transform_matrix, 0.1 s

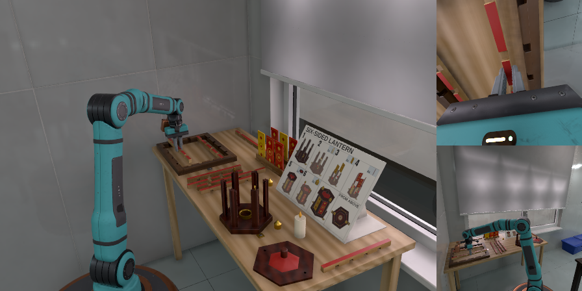R 589 419 56, -1 -3 -100, -99 15 0, 13. Base. Camera -173 -1218 833, 48 78 -40, 84 -54 -6
matrix: -0.153 -0.988 -0.007 0.589 -0.988 0.153 -0.033 0.419 0.033 0.002 -0.999 0.056; gripper: 0.013
base: 0.000 0.000 0.000

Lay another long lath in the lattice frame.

matrix: -0.153 -0.988 -0.008 0.588 -0.988 0.154 -0.033 0.420 0.034 0.003 -0.999 0.052; gripper: 0.000
